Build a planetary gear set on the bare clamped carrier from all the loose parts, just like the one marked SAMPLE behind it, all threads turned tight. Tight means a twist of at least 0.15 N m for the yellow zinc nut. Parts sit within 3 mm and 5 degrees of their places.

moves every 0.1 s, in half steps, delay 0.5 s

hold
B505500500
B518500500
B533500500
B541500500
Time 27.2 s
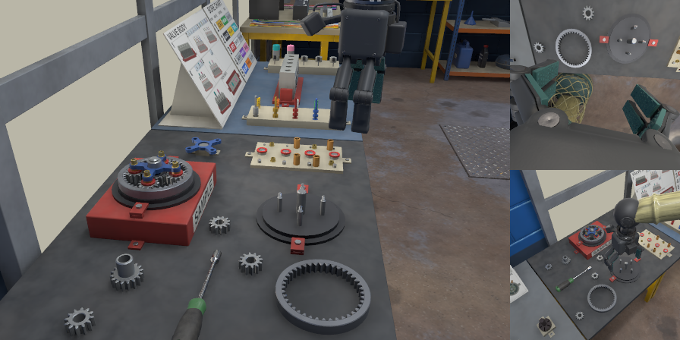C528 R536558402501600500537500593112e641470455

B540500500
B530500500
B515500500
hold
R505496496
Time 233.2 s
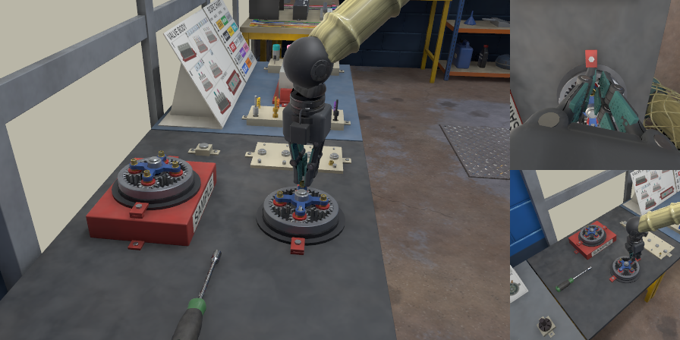C528 R526608450506599511586500448009e618481472

R503500495498538501500e468438421
R503500495498540501500e451422386
R503500495500544503500e444424368
R505498493502548503500e441436368
R503498495502548503500e445450375
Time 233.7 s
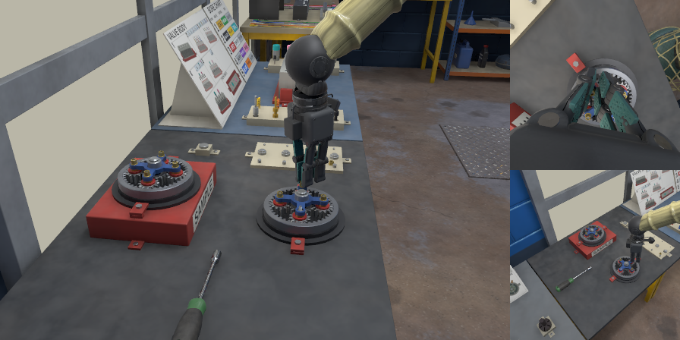C528 R528608449507600504545500411009e618477467

R503498495502550503500e444462381
R502498493502558503500e437470369
R501498492504566505500e429478352
R499496493504568505500e431490351
R499496496504546502500
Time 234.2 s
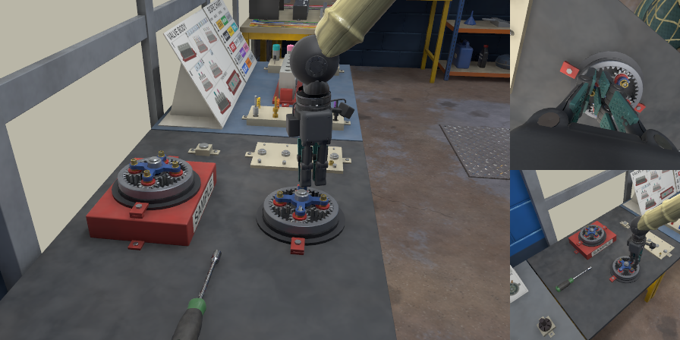C528 R528608447505600500506499400009e607460441

R501496502503518500500e478500453
hold
hold
R502496503503500500510
R502496503503500500505
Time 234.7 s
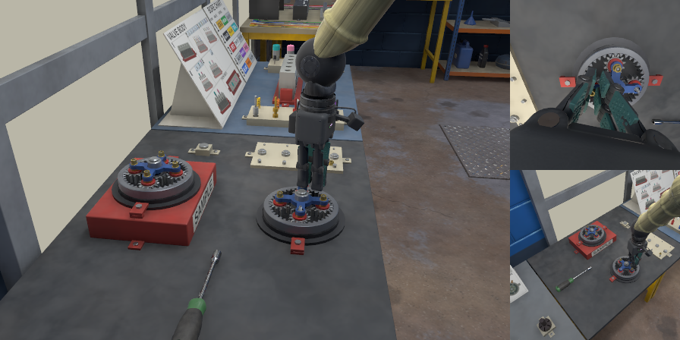C528 R528609444500600499453499412009e591454408

hold
hold
hold
hold
R500500500500494500500
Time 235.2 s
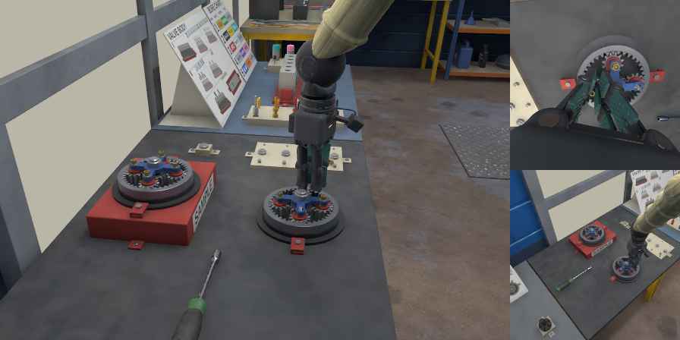C528 R528609444500600500450500413009e588454402

R503500508500456500500
R506502513500410500500e540498576
R504502518500386500500e550502598
R499502518500380500500e552510601
R494500518500380500500e548516600
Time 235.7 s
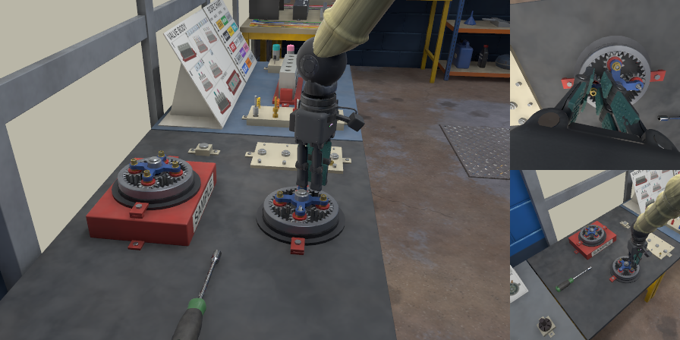C528 R528608445500600500450500413015e588454402

R490500516501380502500e547522598
R487500513501380502500e544528598
R485500510502380499500e540536596
R482500506502380499500e538542593
R480500503500382500500e535548590
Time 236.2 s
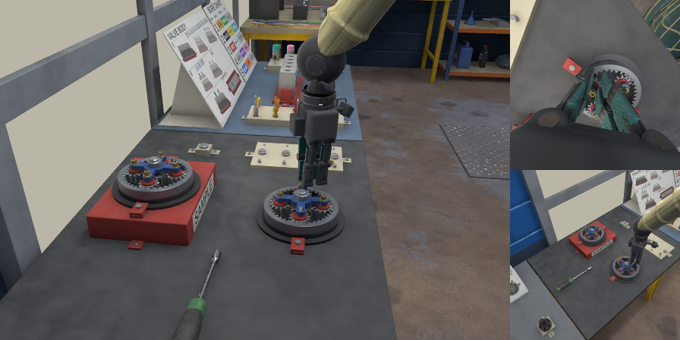C528 R529608448500600500536500407015e597454421

R480500498500382500500e531552585
R481500492501380502500e528554580
R483500488501380502500e523556574
R484500487500382500500e519556566
R489502483500382500500e516556559
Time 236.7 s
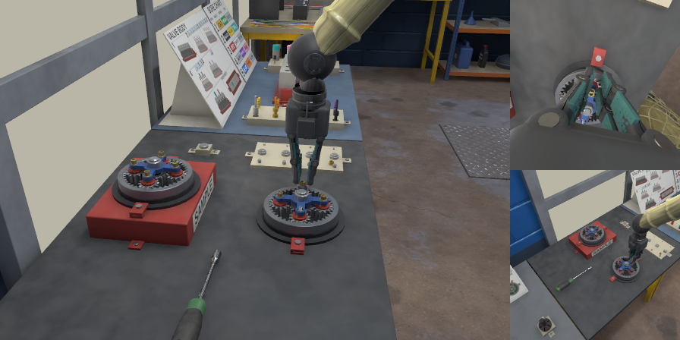C528 R525608452500600500600500492015e609463446

R492500481500380500500e515552554
R497500480500380500500e514550550
R499500480501386502500e515546542
R502500486501426502500e510530525
R501500494500472500485
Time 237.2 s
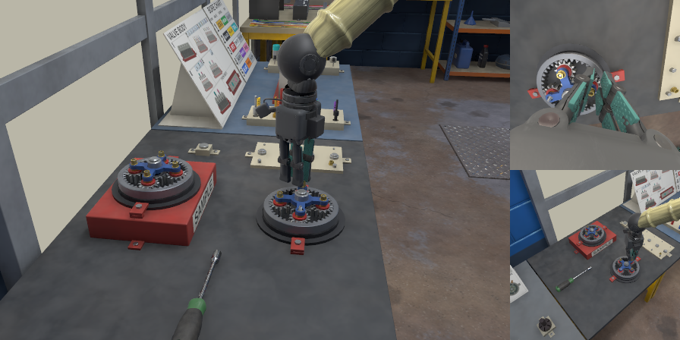C528 R520608449500600500552500585015e616477467

hold
R500500500500500500500
hold
R500500503500506500500
R498500507500546500500
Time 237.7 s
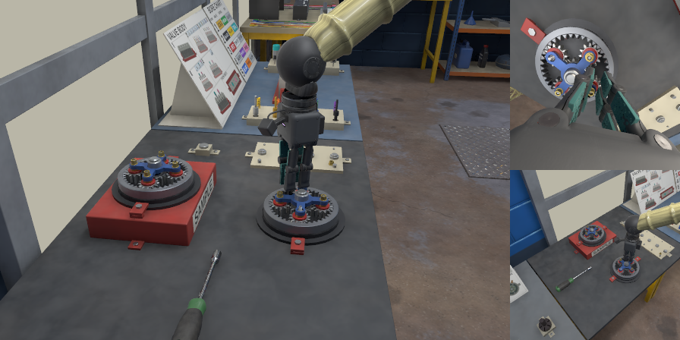C528 R520608445500600500466500594015e619489478

R497500515500592500500e490464467
R499500518500614500500e488454459
R505500519502620499500e485448448
R509500518502620499500e481442441
R512500516502620499500e481440434
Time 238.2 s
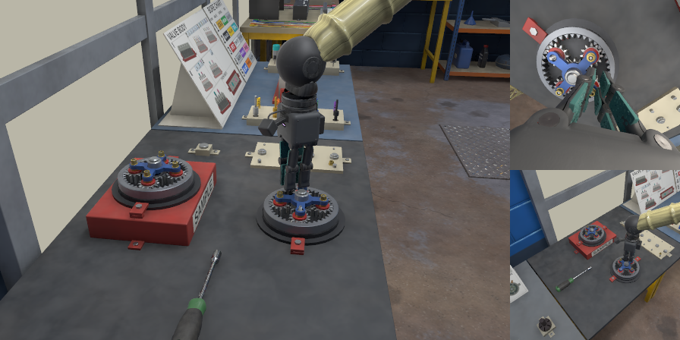C528 R520608445500600500471500596010e619489479

R514498512502620499500e476440427
R517498509500620497500e472440420
R518498504500620497500e467442414
R520498499500620497500e464446409
R519498495500620497500e461450403
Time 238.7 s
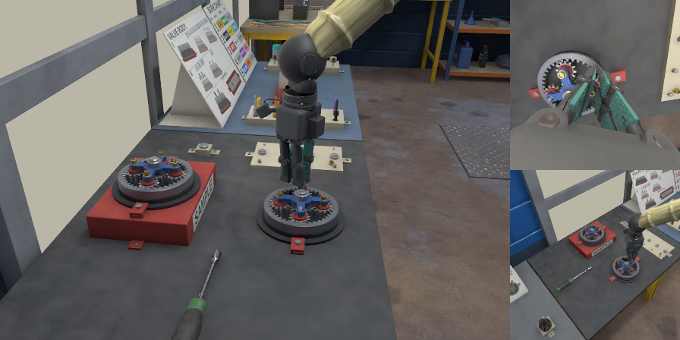C528 R521608450499600499569501572010e616478468

R517498492500620497500e456458400
R514498489500618497500e455464398
R512496486500618497500e452470398
R506496482500620497500e452476398
R504496482499620498500e451484399
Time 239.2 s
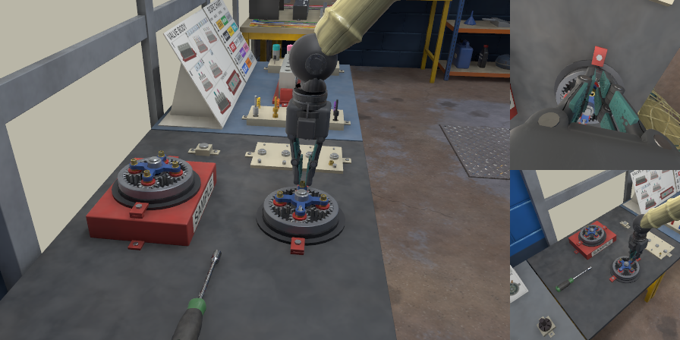C528 R525609451499600499595501469010e610463448

R501496482500614500500e453490402
R496496482500608500500
R496496488500578500500
R496496495500534500500
R500496500500508500500
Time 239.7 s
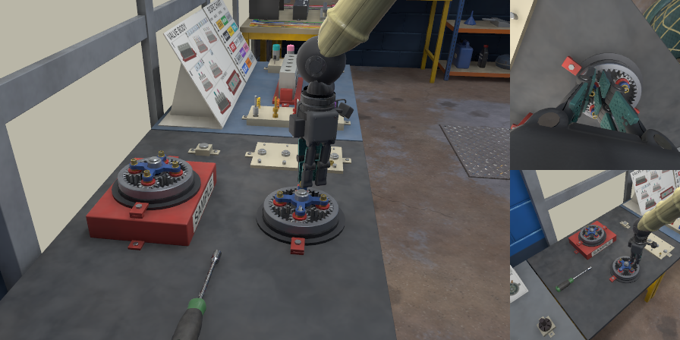C528 R529609447500600500514500401010e598455422

hold
R500496500501498502510
R500496500501498502504
hold
R502500503502468499500
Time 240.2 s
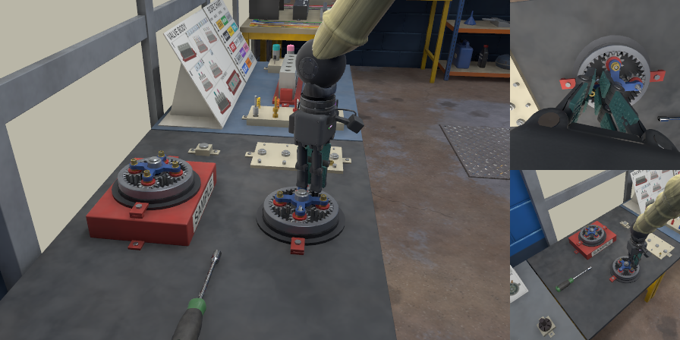C528 R528609444500600500450500414010e588454403

R504502512502420499500
R504502518500390500500e546502591
R502500522500382500500e552508604
R496500518500380500500e549514601
R491500515500380500500e545520599
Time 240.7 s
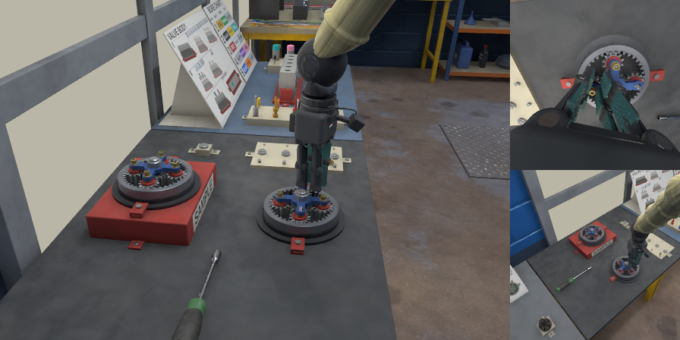C528 R528608444500600500452500412015e588454402

R487500513502382499500e544528598
R484500512503382500500
R483500508500380500500
R482500504500380500500e537546595
R480500501500382500500e535552592
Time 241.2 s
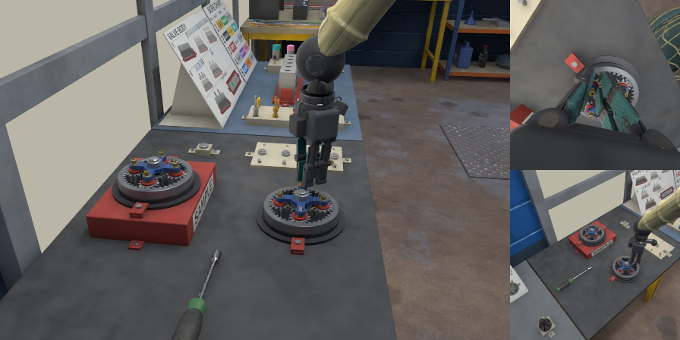C528 R528608449500600500550500414015e599455424

R482502496500382500500e529554584
R483500491500382500500e524556575
R484500487501380502500e521556568
R488500484501380502500e518554562
R492500481501380502500e516554556
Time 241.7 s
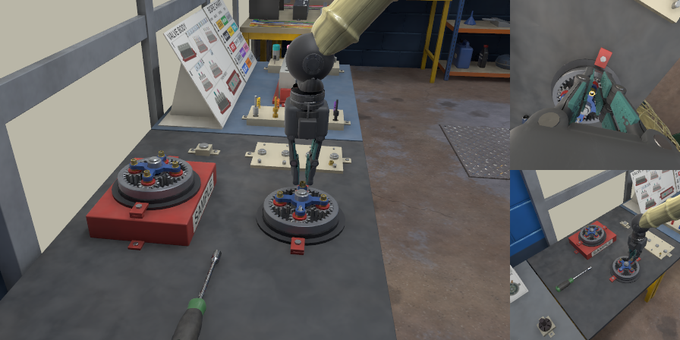C528 R524608451500600500600500507015e610464449

R495500481500382500500e514552550
R499500480500382500500e515550544
R500500484500412500500e512536531
R501500492500458500485
hold
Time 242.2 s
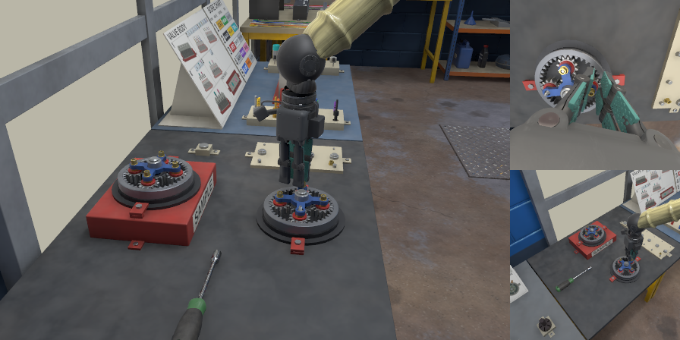C528 R520608449500600500538500593015e616479469

hold
hold
hold
R499498506500532500500
R498498514500580500500e492468473
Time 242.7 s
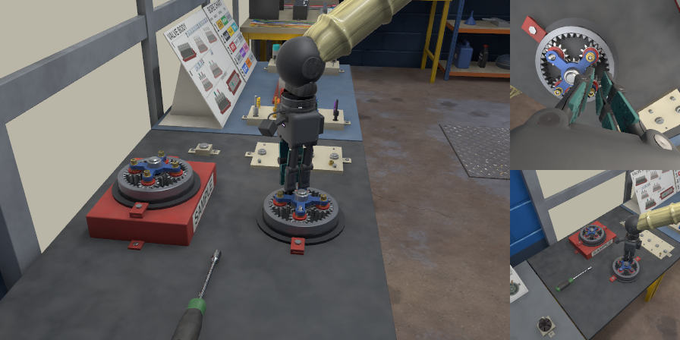C528 R520608445500600500465500594013e619489478

R499498518500610500500e487456462
R502500519502620499500e483446450
R506498518502622499500e481442441
R512498516502622499500e482440435
R516498513502620499500e478440431
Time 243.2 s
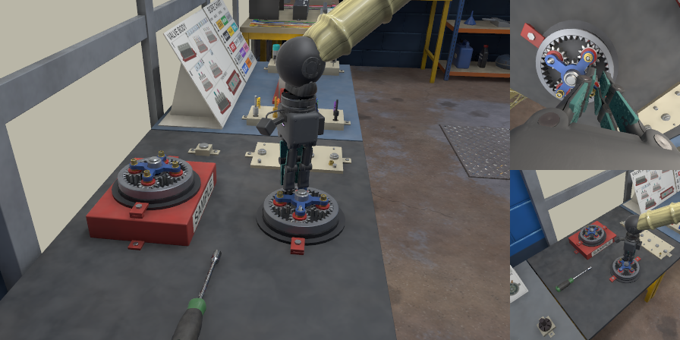C528 R519608446500600499481501598010e619489478

R517498509502620499500e475442423
R518498504500620497500e470444417
R518498501500618497500e465446410
R519498495500618497500e461450406
R518496491500620497500e459456403
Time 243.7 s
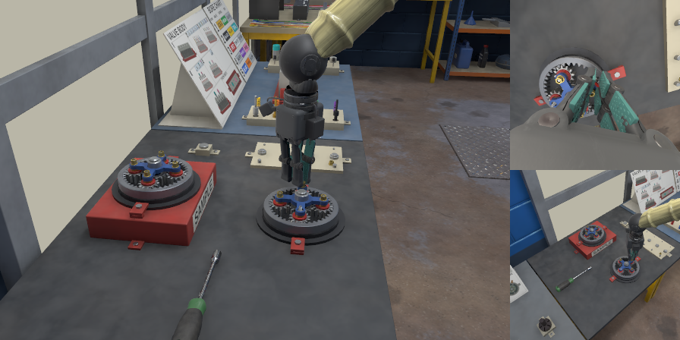C528 R521609450499600499580501560010e615476465

R516496488500620497500e456462400
R513496484499620498500e453468399
R509496483499618498500e453476399
R505496481499618498500e452484400
R501496482500616500500e453490402
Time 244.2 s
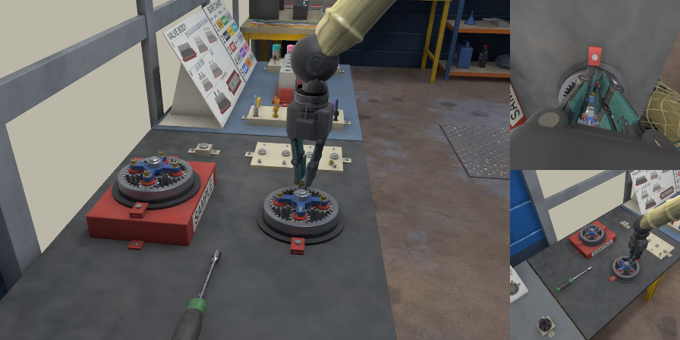C528 R526609451499600500589501455009e608462444

R496496482500612500500e453496405
R494494487500590500500e460500417
R495494494500546500500e477500452
hold
hold
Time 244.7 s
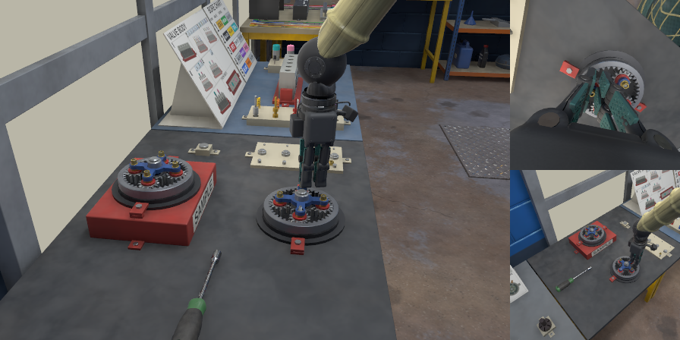C528 R529609446500600500499500400009e596454418

hold
R500494500501498502510
R500494500501498502505
R500496500
hold
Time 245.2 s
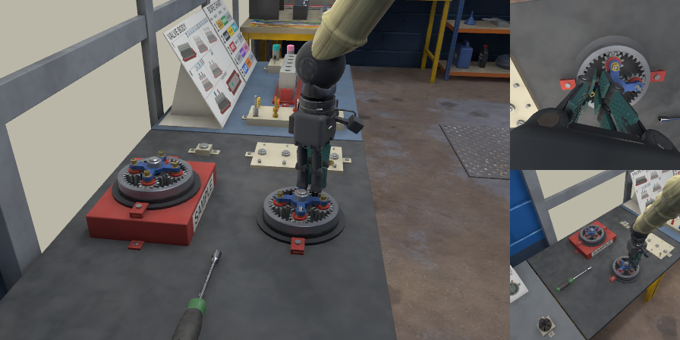C528 R528609444500600500449500414009e587454402

R502502503500478500500
R506500511500430500500
R505500516500394500500e546500591
R501500520500382500500e551506603
R495500519502380499500e549514601
